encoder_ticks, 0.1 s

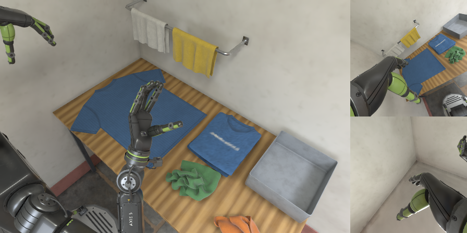R joints 34 67 12 123 10 -18 -36, 429 -400 1485, 57 -44 69, 34 89 29, 96, tips 15 -12 123, 21 106 124, 4 106 125, -13 107 122, -28 104 102. L joints 169 -7 -107 30 131 -115 40, 295 -11 1536, 0 0 -100, -100 0 0, 96, tips 15 12 123, 21 -106 124, 4 -106 125, -13 -107 122, -28 -104 102. Torso joints 433. Base. Camera 138 -687 1924, 48 43 -76, 67 -74 0
2434,2815,2187,3447,2161,1843,1642,96,15,-12,123,21,106,124,4,106,125,-13,107,122,-28,104,102,3972,1969,827,2391,3536,737,2502,96,15,12,123,21,-106,124,4,-106,125,-13,-107,122,-28,-104,102,433,0,0,2048

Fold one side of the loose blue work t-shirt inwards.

2461,2714,2149,3511,2228,1662,1849,96,15,-12,123,21,106,124,4,106,125,-13,107,122,-28,104,102,3972,1973,828,2399,3537,740,2506,96,15,12,123,21,-106,124,4,-106,125,-13,-107,122,-28,-104,102,434,0,0,2048
